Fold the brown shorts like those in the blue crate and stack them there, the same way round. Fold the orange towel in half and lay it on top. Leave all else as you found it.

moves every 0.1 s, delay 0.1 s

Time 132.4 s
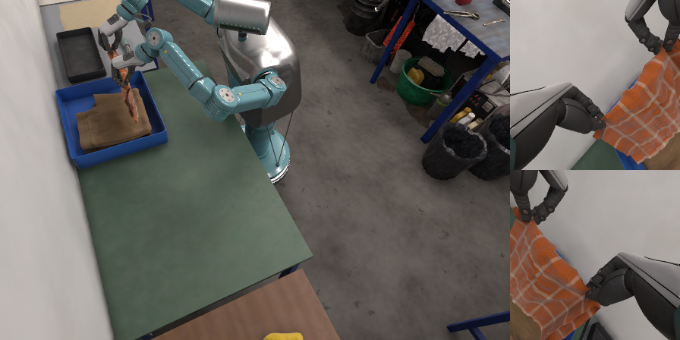C557 R377709514475596488424473440000t514539625i521550625m504548626e417689605 L398709472475596489593527526000t516461626i521448626m504452626e486697442

R483501492498500505500 L483501493498500505500
R482501491498501505500 L482502491498500505500
R481502491497501505500 L481502491497501505500
R480503491497500505500 L480502491497501505500
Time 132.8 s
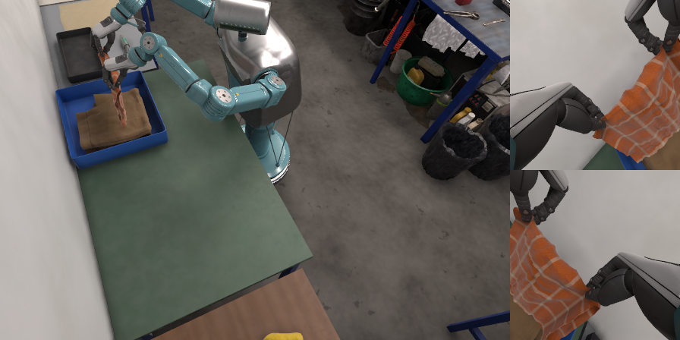C557 R370710511469594486426467441000t514539625i521550625m504548626e416691602 L390710469469594486591533525000t516461626i521448626m504452626e484699443

R479503491497500506500e498503492 L479502491498500506500
R479503490498500506500 L478503490498500506500
R479502490497500506500 L478503489497500506500e495504504
R477504490497500506500 L477503489497500507500
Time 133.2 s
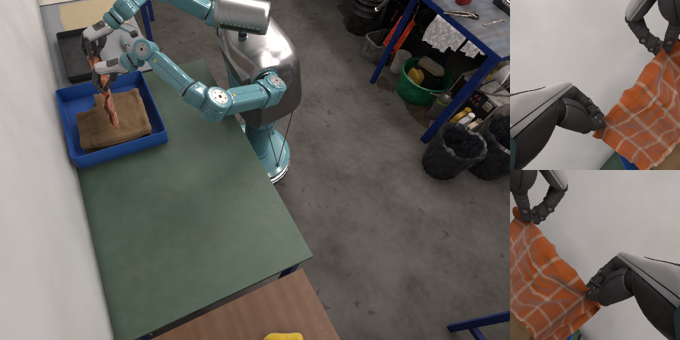C557 R361711507462591482429459443000t514539625i521550625m504548626e415692599 L381711465462591483588541523000t516461626i521448626m504452626e481702445

R476503490497500507500 L476503490497500507500
R475505488497500507500 L475505489497500506500
R472505487497500506500 L473506487497500506500
R469507486497500506500 L470506486497500506500
